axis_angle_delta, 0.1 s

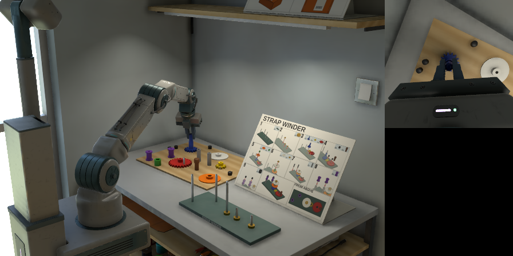R 727 372 79, 28 19 -94, 56 -83 0, 15. Base. Camera -577 -1307 793, 59 75 -30, 79 -62 -1

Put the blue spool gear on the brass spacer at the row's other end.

position: -0.1 -0.1 0.5; rotation: 0.97 0.23 -0.03 0.1; gripper: 1.0
base: 0.0 0.0 0.0
